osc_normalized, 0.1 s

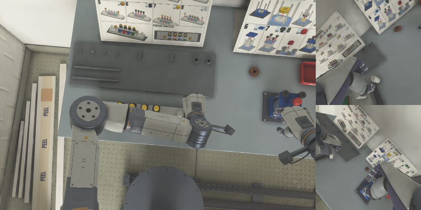R 438 -293 232, 0 0 -100, 95 30 0, 14, tips 15 26 124, 15 67 125, 6 43 74, -10 40 66, -22 39 60. L 485 -54 70, 0 0 -100, -100 0 0, 19, tips 15 -23 124, 15 -71 125, 6 -44 75, -10 -41 66, -21 -39 60. Camera 325 86 1078, 16 0 -99, 9 -100 1

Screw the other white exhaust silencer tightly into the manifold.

[0.000, 0.000, 0.000, 0.000, 0.000, 0.000, 0.71, 0.000, 0.000, 0.000, 0.000, 0.000, 0.000, 0.000, 0.000, 0.000, 0.000, 0.000, 0.000, 0.000, 0.000, 0.000, 0.000, 0.001, -0.037, 0.000, 0.000, 0.000, 0.60, 0.000, 0.000, 0.000, 0.000, 0.000, 0.000, 0.000, 0.000, 0.000, 0.000, 0.000, 0.000, 0.000, 0.000, 0.000]
